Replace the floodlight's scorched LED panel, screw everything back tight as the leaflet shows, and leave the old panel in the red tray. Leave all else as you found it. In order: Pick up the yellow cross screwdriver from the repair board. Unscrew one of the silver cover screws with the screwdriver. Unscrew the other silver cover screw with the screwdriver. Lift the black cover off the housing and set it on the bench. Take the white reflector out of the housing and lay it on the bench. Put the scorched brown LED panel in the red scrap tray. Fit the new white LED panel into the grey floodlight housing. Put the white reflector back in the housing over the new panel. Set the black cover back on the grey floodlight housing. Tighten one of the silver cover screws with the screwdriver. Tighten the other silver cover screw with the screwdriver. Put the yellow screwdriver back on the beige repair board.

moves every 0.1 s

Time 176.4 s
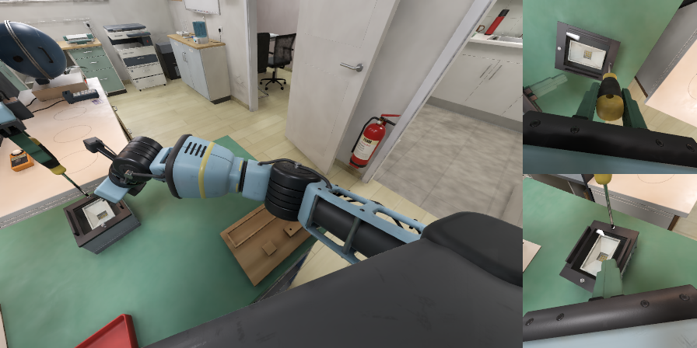C547 R397592322424564509512500599000e514566304 L368566329499600500428500569033e380524254 E482547

L501504499500560499500
L501504499501560499500e497500498
L500504499501560498500
L500504499500560499500
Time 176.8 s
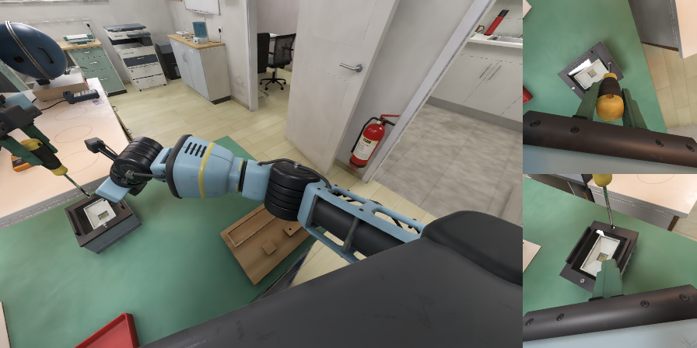C547 R397593323424564509512500599000e514566304 L368567329500600500497500600033e379525254 E482547

L500504499500560499500
L499504499501559499500
L499504498501559499500
L499504499501559499500
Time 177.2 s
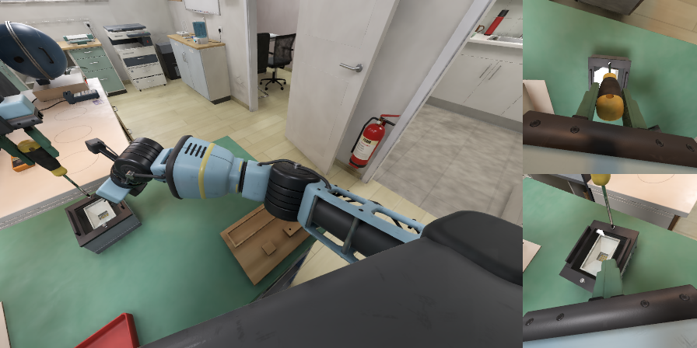C547 R397594322424564509512500599000e514567304 L368568328499600500583501556033e378526253 E482547

L498504500500558499500
L498504500500557499500
L498504500500557499500
L498504500501557499500
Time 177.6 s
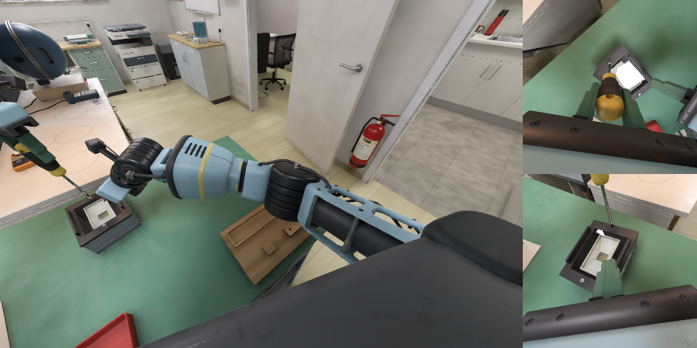C547 R397593322424564509512500599000e514567304 L368568328499600500599501484033e378527253 E482547

L498504501501557499500
L498503502500557499500
L499503502500557499500e501499502
L499503502500557499500
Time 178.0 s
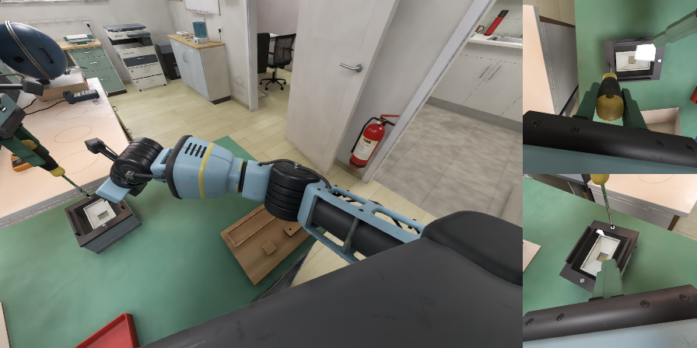C547 R397593322424564509512500599000e514567304 L367567328499600500544500410033e379526253 E482547

L499503502501557499500
L499503502501557498500
L499503502500557498500
L500502502500543499500
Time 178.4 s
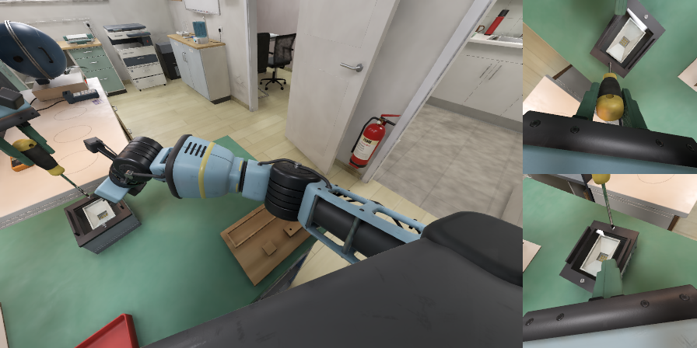C547 R397593322424564509512500599000e514567304 L367567328500600500461500408033e379527254 E482547

L501498501500515500500
L501495500500486500500
L500495499500462500500
L500498498500448500500
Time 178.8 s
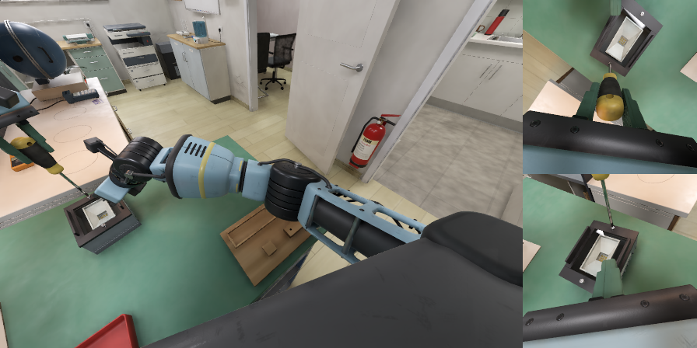C547 R397593322424564509512500599000e514567304 L367566328500600500473500404033e380526254 E482547

L501500498500443501500
L501500499500442501500e499495498
L501500499500442500500
L501499499500442500500
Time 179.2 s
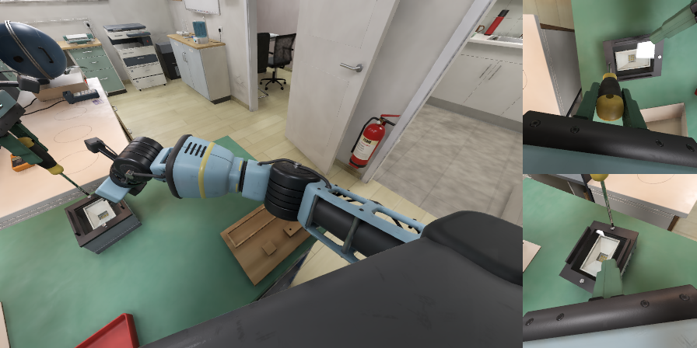C547 R397593322424564509512500599000e514567304 L367566328500600500555500417033e379526253 E482547

L501501499499442501500
L502500500499442501500
L503500500500442501500
L502500500500442500500
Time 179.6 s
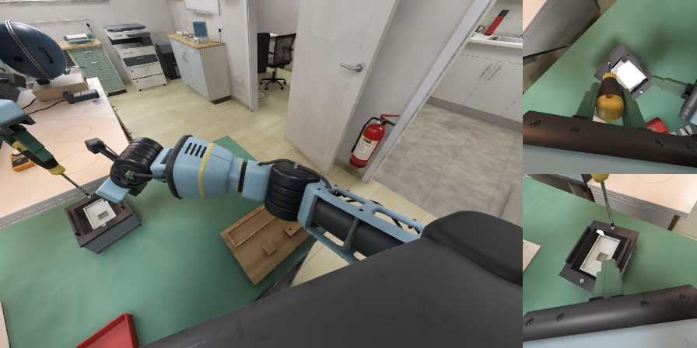C547 R397593322424564509512500599000e514567304 L368566328500600500599500489033e379526253 E482547

L501499500500442500500
L501500501499442500500
L501500502499442501500
L501500502499442501500e503495502
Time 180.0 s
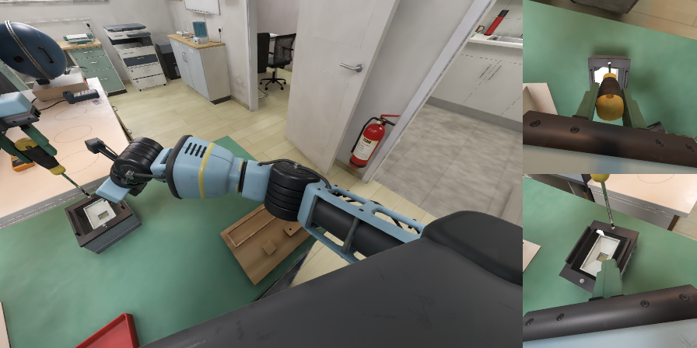C547 R397593322424564509512500599000e514567304 L368566328500600500572500569033e379526254 E482547

L501500502500442501500
L500500501500441501500
L500499501500442501500
L499500502499442500500
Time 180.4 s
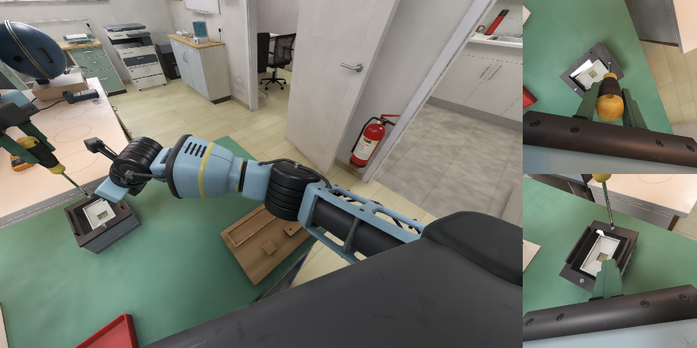C547 R397593322424564509512500599000e514567304 L369566329500600500493500600033e380524254 E482547

L499500502499442500500
L499500501500442501500
L498500500500442501500
L498500500500453500500
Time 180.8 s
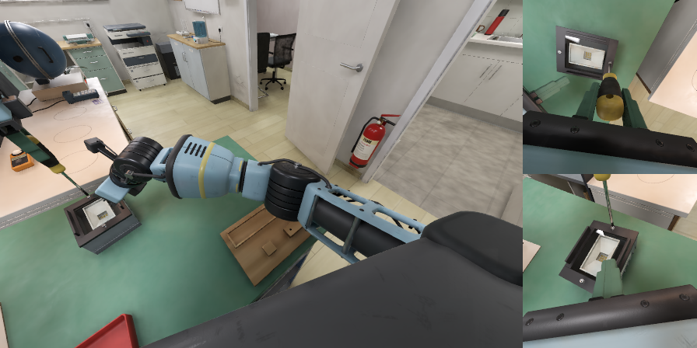C547 R397593322424564509512500599000e514567304 L368566329500600500419500558033e380523254 E482547

L500500500500476500500
L500500500500493500500
hold
hold
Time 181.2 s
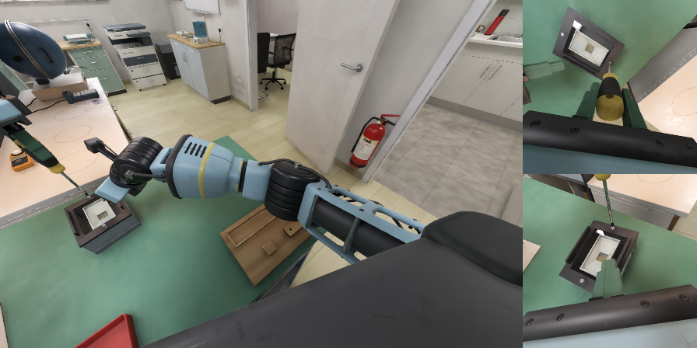C547 R397593322424564509512500599000e514567304 L368566329500600500408500539033e380523254 E482547

hold
L501500500500501500500
L500501499500502500500
L500504499500502500500
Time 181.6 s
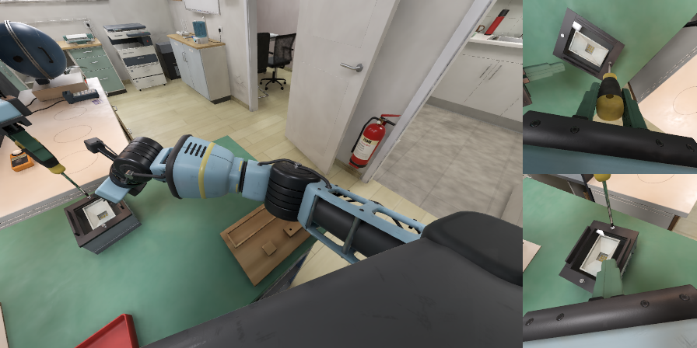C547 R397593322424564509512500599000e514567304 L368566329500600500409500541033e380523254 E482547

L500506499500506500500
L501505500500526500500
L501504500500548499500
L501503500500558499500e500499501
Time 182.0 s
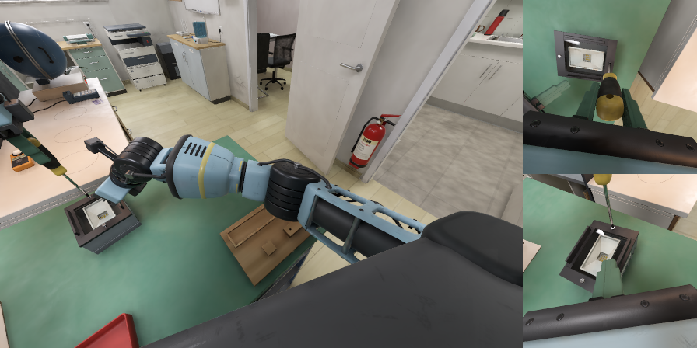C547 R397593322424564509512500599000e514567304 L368567329500600500439500579033e380524254 E482547

L501503499500559499500
L501503499500560499500
L501503498500560499500
L500503498500560499500
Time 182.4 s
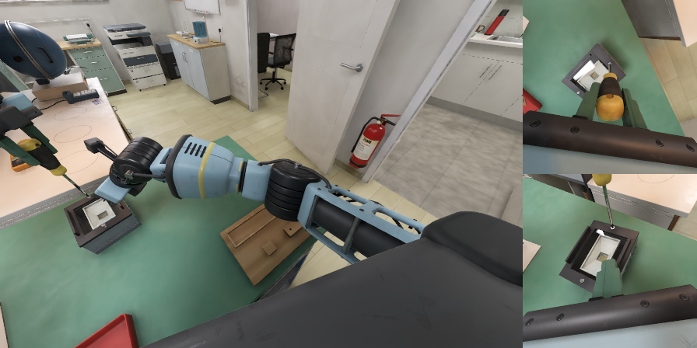C547 R397593322424564509512500599000e514567304 L369567328500600500523500597033e379524253 E482547

L500503498500560499500
L499503498500560499500
L499503498500560499500
L499503499500558499500
